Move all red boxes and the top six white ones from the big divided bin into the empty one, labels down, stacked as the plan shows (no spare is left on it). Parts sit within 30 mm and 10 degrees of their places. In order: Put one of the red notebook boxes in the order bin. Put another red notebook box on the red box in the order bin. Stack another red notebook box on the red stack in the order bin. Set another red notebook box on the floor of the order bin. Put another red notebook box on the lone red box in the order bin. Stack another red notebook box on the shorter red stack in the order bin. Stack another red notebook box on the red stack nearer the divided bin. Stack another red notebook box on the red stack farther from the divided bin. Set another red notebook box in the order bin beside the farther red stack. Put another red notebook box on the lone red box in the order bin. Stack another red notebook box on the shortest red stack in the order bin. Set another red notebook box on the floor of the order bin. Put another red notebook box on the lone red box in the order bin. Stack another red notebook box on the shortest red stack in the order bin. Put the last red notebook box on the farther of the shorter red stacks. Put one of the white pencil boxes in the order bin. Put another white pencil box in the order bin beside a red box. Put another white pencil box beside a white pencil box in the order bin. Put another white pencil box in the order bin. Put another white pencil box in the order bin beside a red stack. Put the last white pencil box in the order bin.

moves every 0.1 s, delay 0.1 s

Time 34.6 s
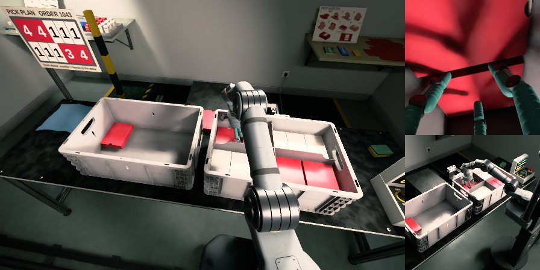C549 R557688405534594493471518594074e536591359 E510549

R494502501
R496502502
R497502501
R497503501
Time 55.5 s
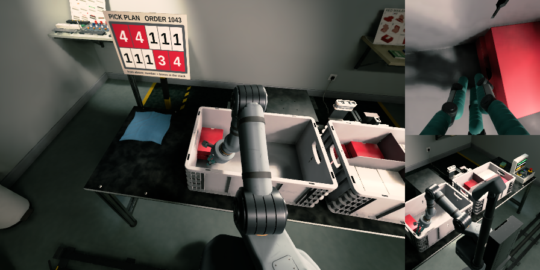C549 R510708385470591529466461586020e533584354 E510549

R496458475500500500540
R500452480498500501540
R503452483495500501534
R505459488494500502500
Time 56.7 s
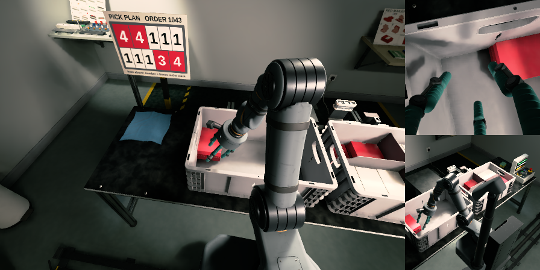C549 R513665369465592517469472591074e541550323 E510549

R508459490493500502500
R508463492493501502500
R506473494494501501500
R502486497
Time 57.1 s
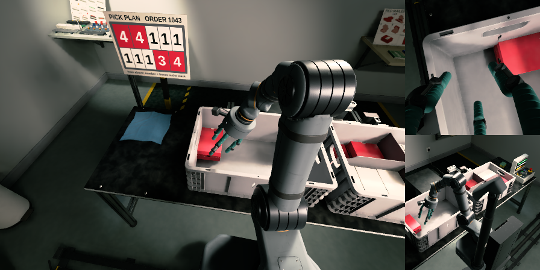C549 R516649365463593509471480593074e545545313 E510549

hold
R499500500
hold
R500502501500500500460
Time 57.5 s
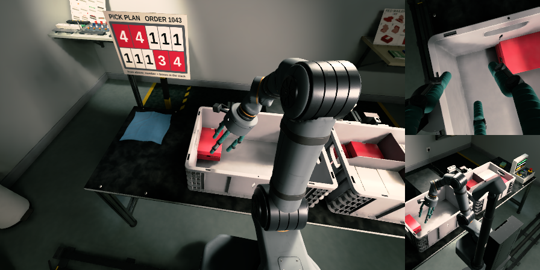C549 R517647364463593507470481594074e545545311 E510549

R497515505502499500460
R494531510505499499460
R491544514507499498460
R491549515508500498460
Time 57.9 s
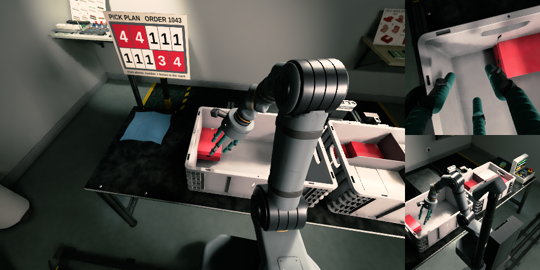C549 R515656367464593511469477592056e544546316 E510549

R494543512508500498464
R497534509506500497500
R498527506505500498500
R497524506504499498500
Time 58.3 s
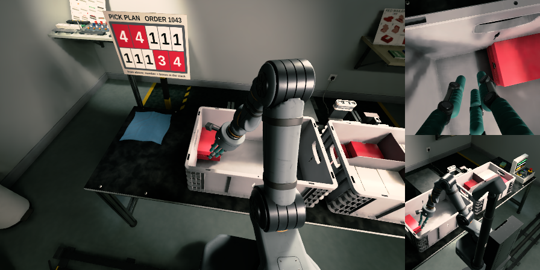C549 R512673372466592519468470590020e540553329 E510549

R498523506504499498500
R497522506504500499500
R496524506504500499500
R495526508504500499500
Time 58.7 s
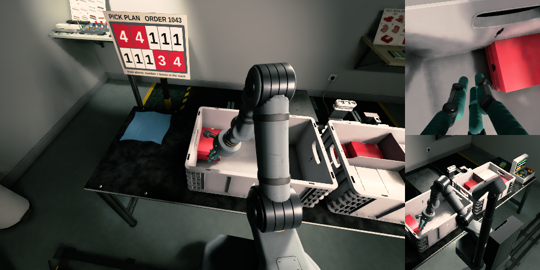C549 R510684375468592524467465588015e537560338 E510549

R496528509504500498500
R498528510504500498500
R499526509
R500524509
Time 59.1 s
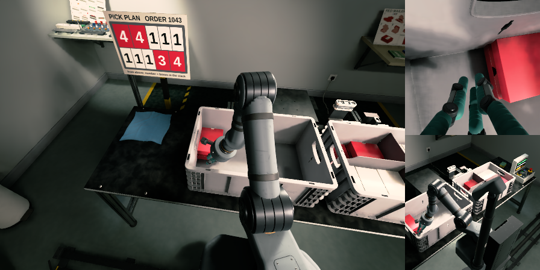C549 R509696379470591528466462586015e533570347 E510549

R501523509
R501523509
R501522508
R501520507
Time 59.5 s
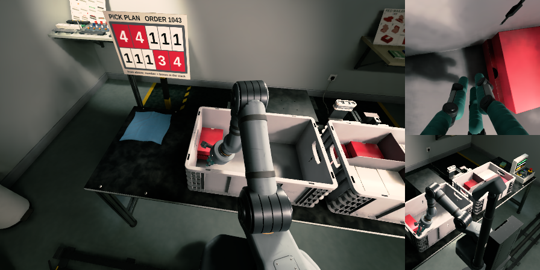C549 R509706383470591529466462586015e532580353 E510549

R501512505
hold
hold
hold
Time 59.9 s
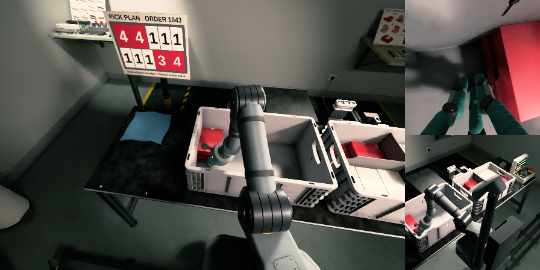C549 R510710385470591529466461586015e533585356 E510549

R501500504
R502500508
R502500510
R502500510
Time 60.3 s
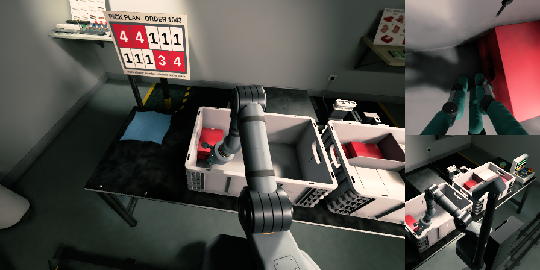C549 R510710387470591529466461586015e533585356 E510549

R501500510
R502500510
R503500508
hold
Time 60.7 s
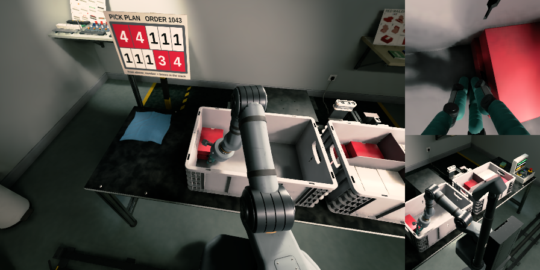C549 R511710390470591529466462586014e534586357 E510549

hold
hold
R500500502501500500484
hold
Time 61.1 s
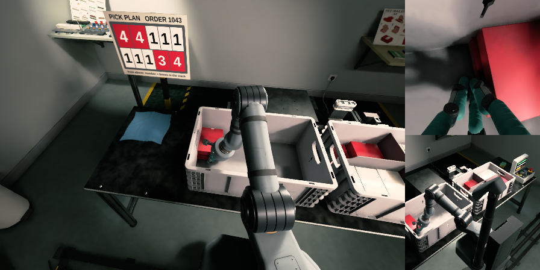C549 R511710391470591529466462586013e534586357 E510549

hold
hold
hold
hold
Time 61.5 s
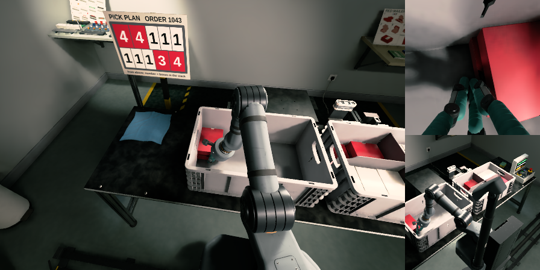C549 R511710391470591529466461586012e534586357 E510549

hold
hold
R500500500
hold
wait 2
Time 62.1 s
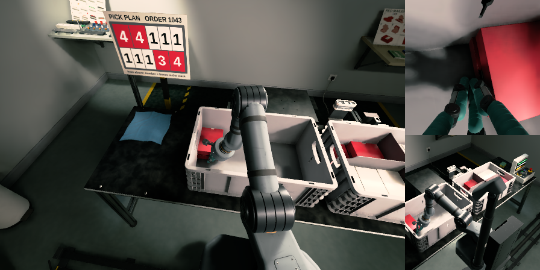C549 R511710391470591529466461585011e534586357 E510549

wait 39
R500500501
R500500503
R501500505
R501500506
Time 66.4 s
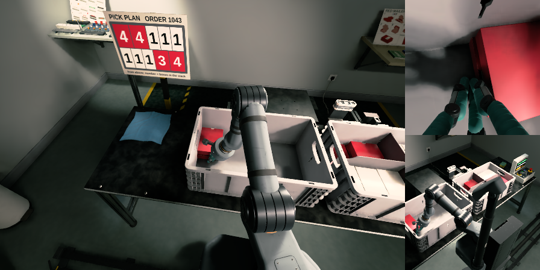C549 R511710392470591529466461585011e534586357 E510549

hold
hold
hold
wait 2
R498495486500500500540
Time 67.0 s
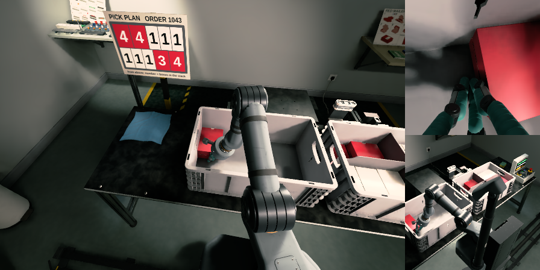C549 R511710392470591529466461585011e535586357 E510549

R495487471500500500540
R494472465500500500540
R495459469499500500540
R498452474498500501540
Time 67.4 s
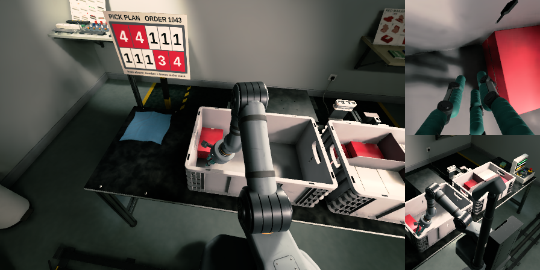C549 R510704383470591530466461585030e533579353 E510549

R501452478496500501535
R504459484495500501500
R506467491495500502500
R506474495495500502500
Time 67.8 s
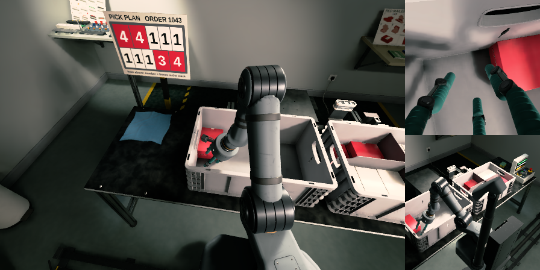C549 R510684374469591526467464587066e534560338 E510549

R506477496495500501500
R505478495496501501500
R504477495496501502500
R504474495496500502500
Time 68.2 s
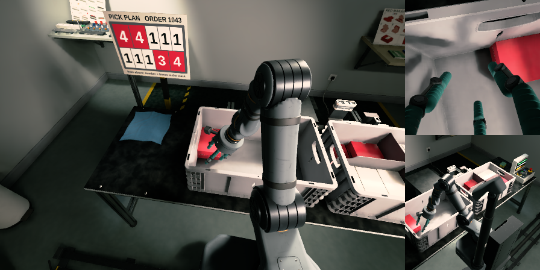C549 R512673371467592521468469589074e540553329 E510549

R506470494495500502500
R507462492493500502500
R508457490492501502500
R508462491493501502500
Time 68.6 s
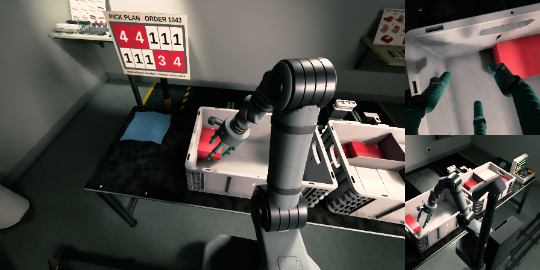C549 R514660367464592514469475592074e543548318 E510549

R506472493495500501500
R503485496497500501500
R500495499
hold
